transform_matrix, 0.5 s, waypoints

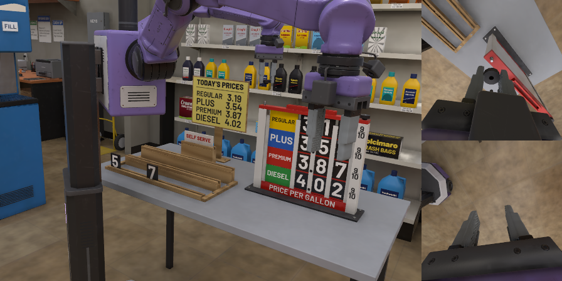R 231 -777 391, 0 0 -100, 30 -95 0, 47. L 540 -64 427, 0 0 -100, 94 -35 0, 29. Base. Camera -195 -1252 558, 39 88 -26, 92 -39 4
right matrix: 0.954 0.300 0.002 0.231 0.300 -0.954 0.000 -0.777 0.002 0.000 -1.000 0.391; gripper: 0.047
left matrix: 0.350 0.937 -0.004 0.540 0.937 -0.350 0.001 -0.064 0.000 -0.004 -1.000 0.427; gripper: 0.029
base: 0.000 0.000 0.000

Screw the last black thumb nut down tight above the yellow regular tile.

right matrix: 0.954 0.300 0.002 0.231 0.300 -0.954 0.001 -0.777 0.002 0.000 -1.000 0.391
left matrix: 0.201 0.980 0.000 0.540 0.980 -0.201 0.000 -0.068 0.000 0.000 -1.000 0.405; gripper: 0.019
